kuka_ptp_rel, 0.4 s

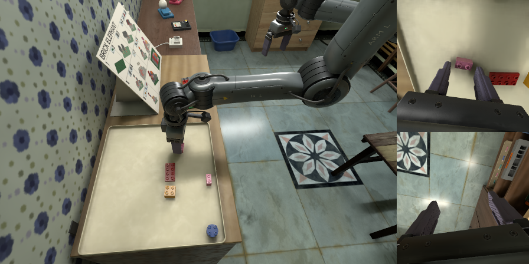R joints 15 -9 -31 78 7 -95 25, 463 7 127, 0 0 -100, 0 100 0, 94. L joints 2 -1 58 84 23 -84 -22, 236 579 37, 1 0 -100, -85 53 0, 45. Torso joints 657. Base. Camera -139 708 609, 54 -29 -79, -45 -89 3

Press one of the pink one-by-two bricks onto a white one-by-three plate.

L: PTP_REL {A1 0.83, A2 0.10, A3 0.92, A4 -2.35, A5 -0.68, A6 1.99, A7 -0.14}
